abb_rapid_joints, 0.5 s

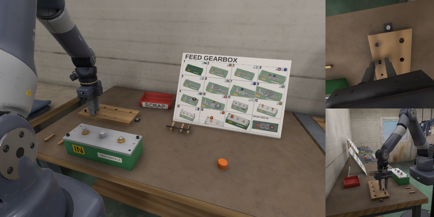R joints -22 47 86 0 47 105, 500 180 36, 0 0 -100, 99 13 0, 30. Torso joints 542. Base. Camera -19 -273 394, 85 24 -48, 28 -96 2
MoveAbsJ [-22.2,46.8,85.5,-0.2,47.5,104.8], vmax, fine, tool0;
g_MoveTo 29.8;
Set_torso [541.6];
Set_base [0.0,0.0,0.0];

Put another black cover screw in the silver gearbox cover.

MoveAbsJ [-22.3,46.7,85.5,-0.3,47.3,104.9], vmax, fine, tool0;
g_MoveTo 0.4;
Set_base [-0.1,0.0,0.0];
